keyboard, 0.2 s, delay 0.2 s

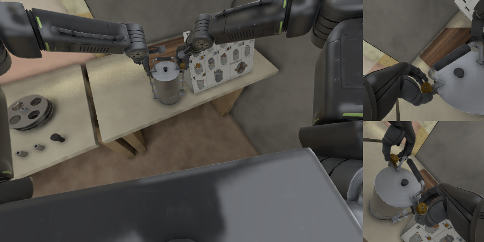R 8 413 485, 2 100 -2, -53 3 85, 26, tips 11 20 104, 20 58 105, 5 59 106, -8 34 49, -18 34 43. L -150 412 467, 1 100 -1, 31 -1 -95, 25, tips 13 -20 104, 21 -59 106, 5 -58 105, -8 -34 48, -18 -34 44. Base. Camera 616, 0 89 46, 100 0 0

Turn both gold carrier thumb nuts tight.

R> ring 0 -2 3 little 0 0 3 L> w1 ring 0 -1 1
